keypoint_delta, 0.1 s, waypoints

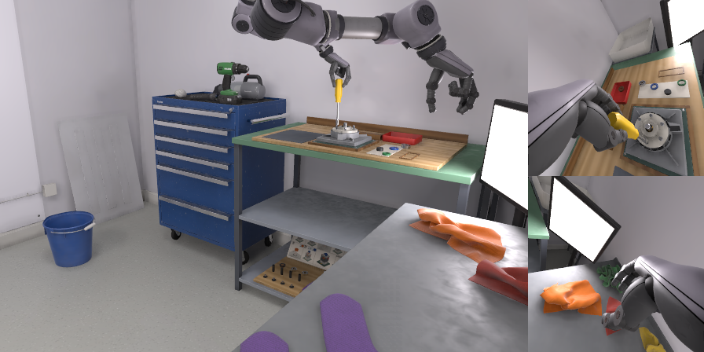R 444 123 1011, 0 100 0, 100 0 -2, 53, tips 15 13 124, 24 81 125, 5 81 126, -11 40 66, -27 38 59. L 331 133 1852, 1 100 -4, -100 1 -6, 21, tips 15 -25 124, 22 -61 125, 5 -61 124, -12 -43 55, -28 -40 51. Base. Camera 1243, 0 29 96, 100 -1 0

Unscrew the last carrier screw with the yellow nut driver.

R500500499495499501504499500t501499500i500500500m500500500r500500500l500500499 L497503497523500492486500514t505462484i499519492m500519490r500500500l500500500 B500500500
